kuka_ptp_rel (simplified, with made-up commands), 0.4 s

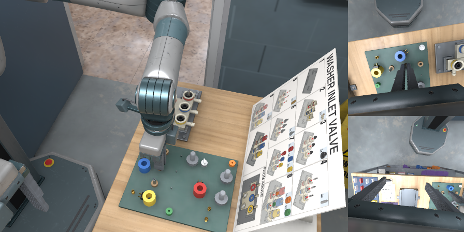R joints 101 56 -81 124 -74 101 -110, 475 -278 238, 0 0 -100, 0 100 0, 128. L joints 79 23 -86 100 -100 92 -98, 584 55 34, 0 0 -100, -10 100 0, 7. Torso joints 713. Camera 777 -346 776, -23 59 -78, 93 36 0

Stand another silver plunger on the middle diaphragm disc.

L: PTP_REL {A1 1.25, A2 0.11, A3 0.74, A4 0.35, A5 1.42, A6 1.11, A7 0.18}
L: GRIP(4.0)
